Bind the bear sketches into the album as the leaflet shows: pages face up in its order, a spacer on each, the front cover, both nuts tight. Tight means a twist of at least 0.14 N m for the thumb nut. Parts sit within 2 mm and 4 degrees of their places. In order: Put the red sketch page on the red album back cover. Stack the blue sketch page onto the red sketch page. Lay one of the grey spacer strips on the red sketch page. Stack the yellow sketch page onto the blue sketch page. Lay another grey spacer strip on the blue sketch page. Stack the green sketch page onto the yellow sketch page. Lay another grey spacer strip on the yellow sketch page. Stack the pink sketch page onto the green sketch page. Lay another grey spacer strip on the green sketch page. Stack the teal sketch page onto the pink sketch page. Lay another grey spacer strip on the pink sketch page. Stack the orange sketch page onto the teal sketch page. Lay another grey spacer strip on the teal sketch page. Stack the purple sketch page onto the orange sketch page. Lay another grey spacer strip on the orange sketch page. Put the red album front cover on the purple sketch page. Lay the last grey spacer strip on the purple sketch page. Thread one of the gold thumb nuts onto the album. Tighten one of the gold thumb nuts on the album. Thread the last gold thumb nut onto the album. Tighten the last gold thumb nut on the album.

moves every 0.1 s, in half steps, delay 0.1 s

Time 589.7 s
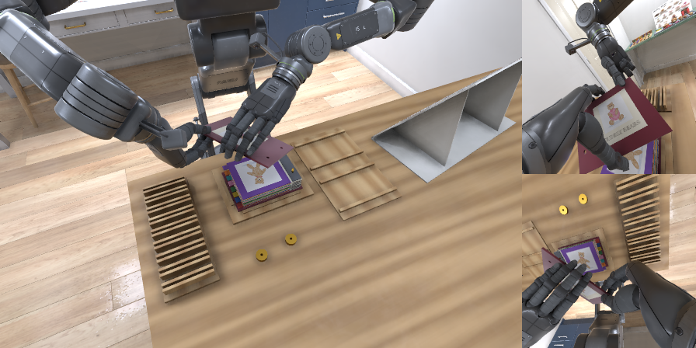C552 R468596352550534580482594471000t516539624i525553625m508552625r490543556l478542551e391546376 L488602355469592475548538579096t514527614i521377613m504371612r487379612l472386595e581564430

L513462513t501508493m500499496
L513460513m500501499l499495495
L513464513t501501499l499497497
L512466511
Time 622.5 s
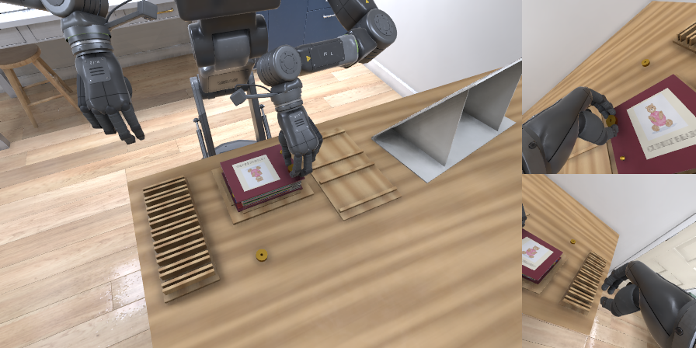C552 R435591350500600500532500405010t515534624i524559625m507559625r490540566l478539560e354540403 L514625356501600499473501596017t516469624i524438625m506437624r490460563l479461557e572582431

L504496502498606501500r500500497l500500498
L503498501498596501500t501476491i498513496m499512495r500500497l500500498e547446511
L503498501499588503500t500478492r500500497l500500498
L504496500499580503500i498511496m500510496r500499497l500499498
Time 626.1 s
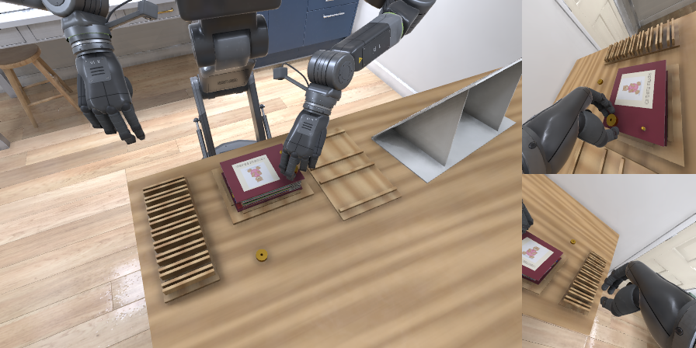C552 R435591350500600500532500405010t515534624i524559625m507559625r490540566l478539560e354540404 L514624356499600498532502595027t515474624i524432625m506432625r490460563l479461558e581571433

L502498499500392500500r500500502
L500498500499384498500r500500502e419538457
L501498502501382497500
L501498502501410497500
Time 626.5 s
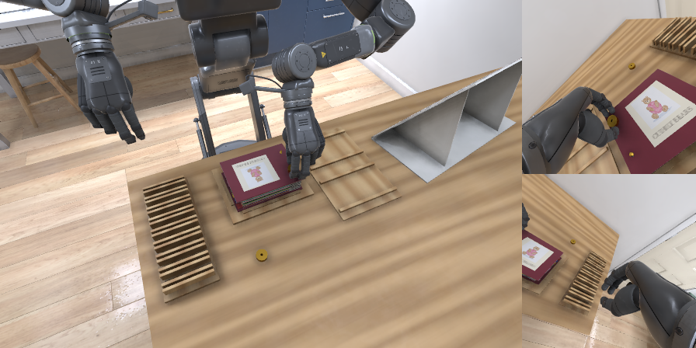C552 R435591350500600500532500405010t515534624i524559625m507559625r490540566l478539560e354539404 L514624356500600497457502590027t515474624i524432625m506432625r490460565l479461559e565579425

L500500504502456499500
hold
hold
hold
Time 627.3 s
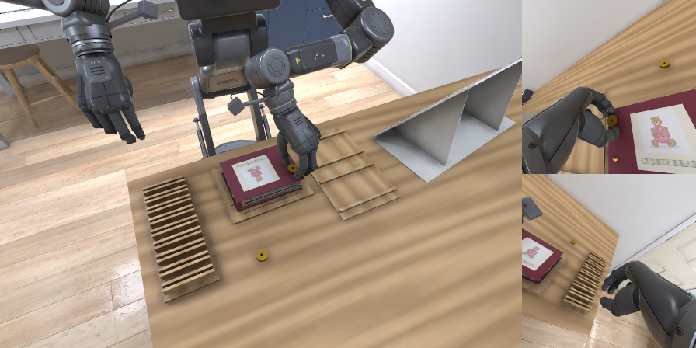C552 R435591350500600500532500405010t515534624i524559625m507559625r490540566l478539560e354539403 L514624356501600499432502574024t515473624i524434625m506433625r490460566l479461559e560581423

L501498502499512498500t500499500i500504500m500504500
L501498502500550500500t501491498i499504499m500503499e546482516
L501500502500592500500t502479493i498509496m500508496r500500497l500500498
L502498503501614502500t503470488i498513495m499512494
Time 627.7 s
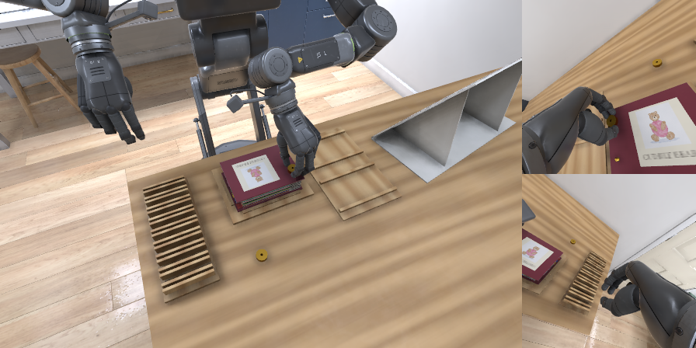C552 R435591350500600500532500405010t515534624i524559625m507559625r490540566l478539560e354540403 L514625356502600499453502588018t516470624i523438625m506437625r490460565l479461559e569578427

L502498503501616502500t502474490i499511496r500500497l501500497e579458540
L501496502499604503500t501474490i498513496m500512495r500500497e560448524
L501498502499592503500t500476491r500500497l501499497
L501498502499582503500t500477491i498511496m500511495r500500497
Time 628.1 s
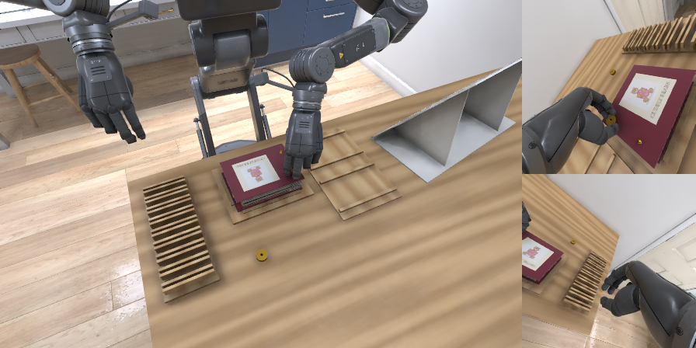C552 R435591351500600500532500405010t515534624i524559625m507559625r490540566l478539560e354540404 L514625356501600499530501595015t517468624i524439625m506438624r490460561l479461556e581568432

L501498502499578503500t499479492i499510496m500510496r500500497l500500498
L503498501498574501500t499481494i499508497m500508497r500499497l500500498
L503496501498572501500t499483494
L500496500501574502500t499484495i498507498l500499498
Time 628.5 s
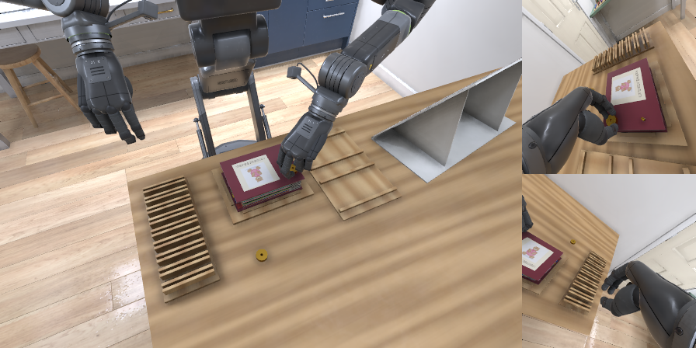C552 R435591350500600500532500405010t515534624i524559625m507559625r490540566l478539560e354540404 L514625356499600499577501564015t516468624i524439625m506438625r491460558l479460553e581565430

L500498500501578502500i498507498r499499499e461508468
L500498500500584500500l500499499
L500498500500598500500t498484495m500507497r499498499e425498443
L500498500500608500500t498485495l500499500
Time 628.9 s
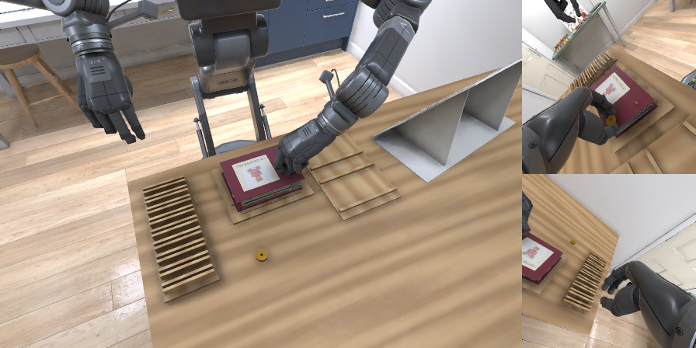C552 R435591350500600500532500405010t515534624i524559625m507559625r490540566l478539560e354540403 L514625356499600500599501511015t516469624i524439625m506438625r490458556l479459551e570566422

L500498500500604500500
L499498503502596499500
L499496503502578499500t498484494
L499496503502544499500
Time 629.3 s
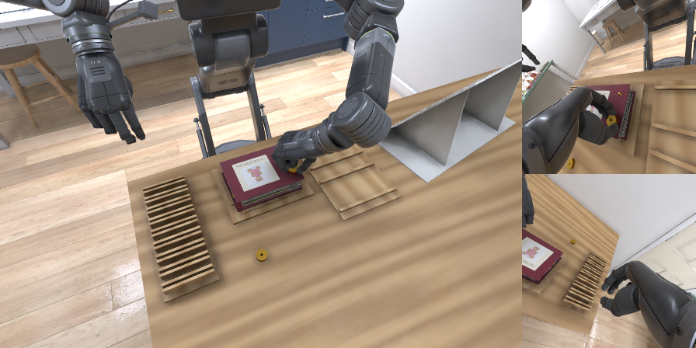C552 R435591350500600500532500405010t515534624i524559625m507559625r490540566l478539560e354540403 L514625356498600501582502442015t516469624i524439625m506438625r490457556l478458551e547563410

Lt498483494i499508497m500508497
Lt498482494i498509497
Lm500509496
Li498509497
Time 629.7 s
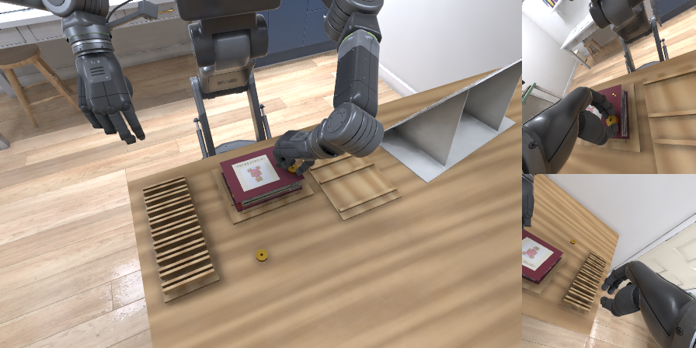C552 R435591350500600500532500405010t515534624i524559625m507559625r490540566l478539560e354540403 L515625356499600502574502433015t516468624i524439625m506437625r490457556l478458551e543562409

Lt499489497i499506499m500506498
L499496503500498500500t500498500i500501500m500501500
L499496503500482500500t500501500i500499500m500499500
L499498503500450500500i500498500m500498500e579508528
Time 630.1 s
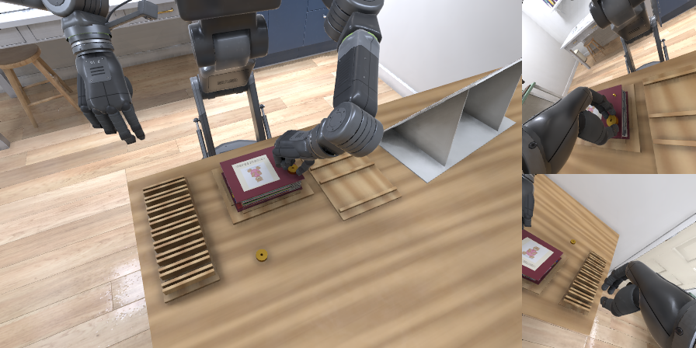C552 R435591350500600500532500405010t515534624i524559625m507559625r490540566l478539560e354540403 L514625356499600502578502437018t516471624i524437625m506437625r490457556l478458551e546562409

L500498504500422500500t500501500i500498500m500497500
L503498505500404500500t500501499i500498499m500497500
L503498505498390501500e616514572
L500498504498394501500i500499500e597494564
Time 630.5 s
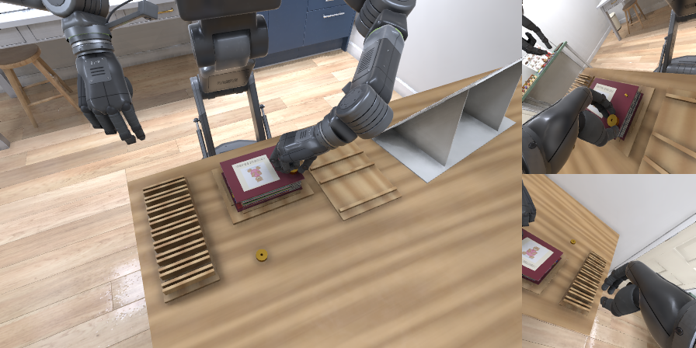C552 R435591350500600500532500405010t515534624i524559625m507559625r490540566l478539560e354540403 L514625355499600500600501499023t516472623i524435625m506434625r490457556l478458551e570565421

L499496506498410501500i500498500m500499500r500501501l500501501
L499498503498420501500t500501500r500501502l500500503
L501498502498426501500t500501501i500499500
L502498503499428503500r500500502l500500502e523488518
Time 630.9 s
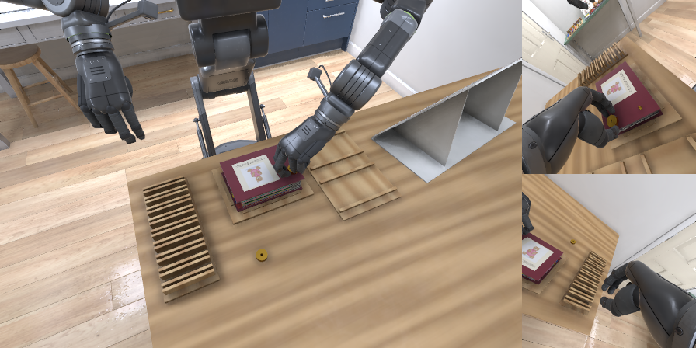C552 R435591350500600500532500405010t515534624i524559625m507559625r490540566l478539560e354540404 L514625356500600499583501556025t516473624i524433625m506433625r490458558l478459554e581561429

L500498504500432500500l500500502
L500500504500432500500t499500500i500499500m500499500r500500502l501502503
L501498502500426500500l501502503
L500496500498420501500t500501500r500503504l501500502
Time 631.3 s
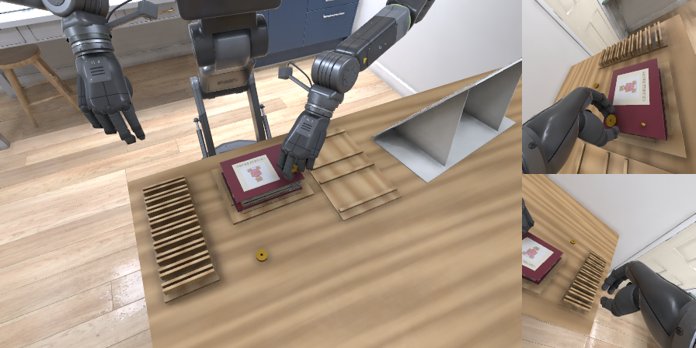C552 R435591350500600500532500405010t515534624i524559625m507559625r490540566l478539560e354540404 L514625356500600499544501590026t515474624i524432625m506432625r490458560l478460557e582562430

L499496498497414499500t500501500r500502504l500500502
L502498499499400498500
L502498499500388500500r500500502l501501502
L500498500499382498500e413538451
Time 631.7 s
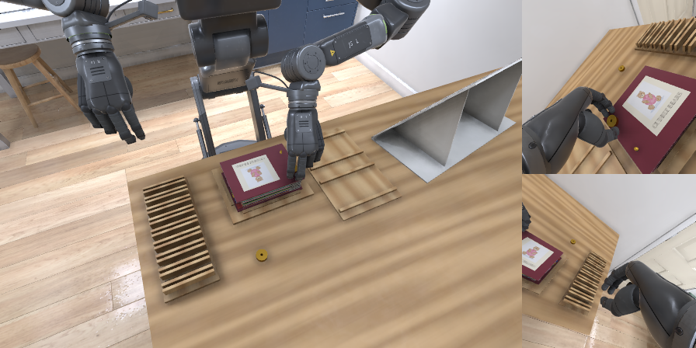C552 R435591350500600500532500405010t515534624i524559625m507559625r490540566l478539560e354540404 L514625355500600498474501597028t515475624i524432625m506432625r490461564l478461559e573571426

L501498502501396497500r500499502
L500498504501438497500r500499501
hold
hold
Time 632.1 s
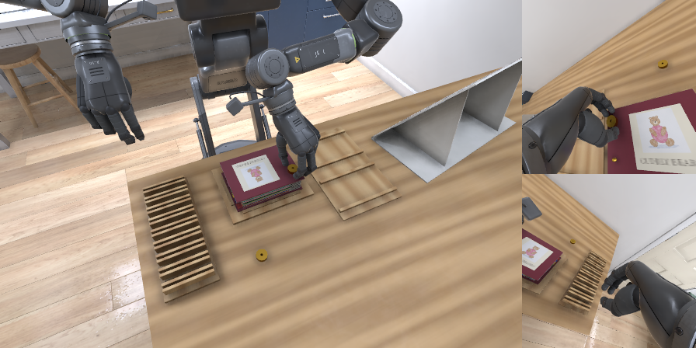C552 R435591350500600500532500405010t515534624i524559625m507559625r490540566l478539560e354540403 L514624355502600498432502573027t515474624i524432625m506432625r490460566l479461560e562575421

hold
hold
hold
L501498502500502500500t500496500i500503500m500504500
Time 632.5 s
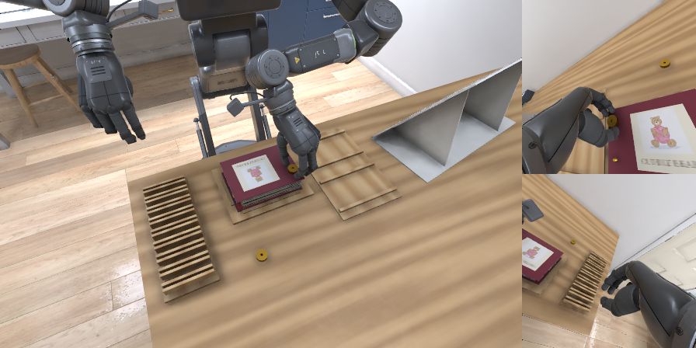C552 R435591350500600500532500405010t515534624i524559625m507559625r490540566l478539560e354540403 L514625356502600499432502573027t515474624i524432625m506432625r490460566l479461560e561575420

L501498502500504500500
L501500502500512500500t500496500i500503500m500504500
L501500502499552503500t500496500i500503500m500504500e545484519
L502498503499592503500t500501500i500503500
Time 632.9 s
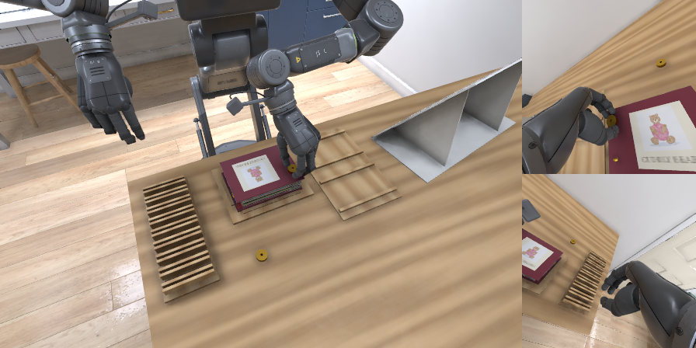C552 R435591350500600500532500405010t515534624i524559625m507559625r490540566l478539560e354540403 L514625355501600499446502584020t515471624i524436625m506436625r490460566l479461560e566574422

L505498504500612500500t500494498i499501500m500502499e585464546
L503498505500616500500t501478492i498507497m500508496r500500498l500500498
L499496503499602503500t503467486i498513495m500513494r500500497e553452528
L498496501499588503500t502470488i498515495r500500497l501500497
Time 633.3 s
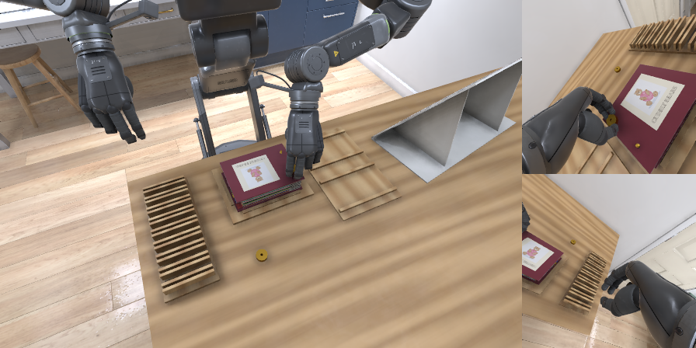C552 R436591351500600500532500405010t515534624i524559625m507559625r490540566l478539560e354540403 L514625356501600499522501598015t516468623i524437624m506438624r490460564l479461558e580565430

L498496501499580503500m500513494r500500497e520452502
L498496501499574503500t501472488r500500497l501499497
L500496500498566501500t501475490i498511496m500511495r500500497
L500496500498564501500t501478492i498510497m499509496r500500497l500500498
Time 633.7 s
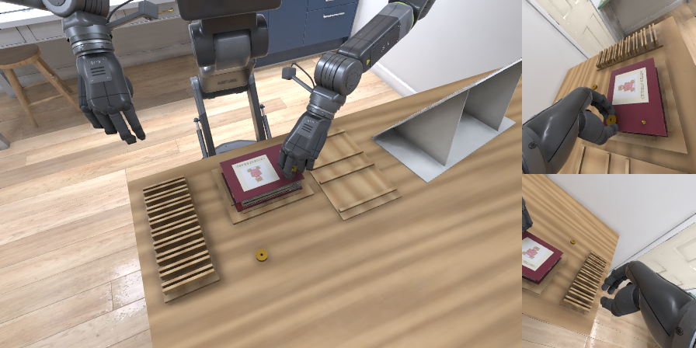C552 R435591350500600500532500405010t515534624i524559625m507559625r490540566l478539560e354540404 L514625356499600499569501572015t516468624i524438625m506439624r490460560l479460555e583558429

L500496500501568502500t500481493i499508497m499507497r500499497l500500498
L498496501501574502500t500483494i499507497l500500498e470522479
L498496501498576501500t499484495i499507498m501506498r500499498l500499498
L498496501498586501500
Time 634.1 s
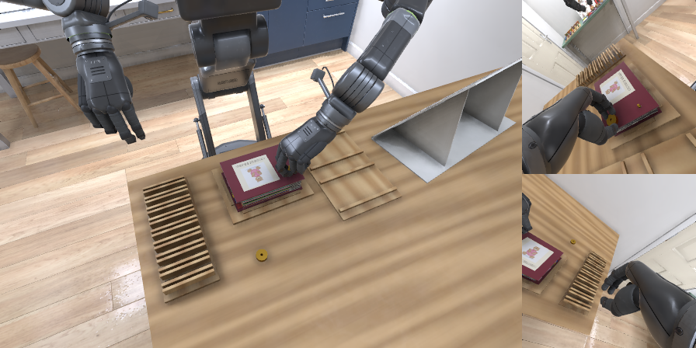C552 R435591350500600500532500405010t515534624i524559625m507559625r490540566l478539560e354540404 L514625356499600499596502529015t516468624i524438624m506439624r490459557l479460552e577562425

L499496503500602500500t499483494r500499499l500499499
L499498503502608499500l500499499e388496431
L499498503503602501500t499485495r499499499
L499496503502592499500
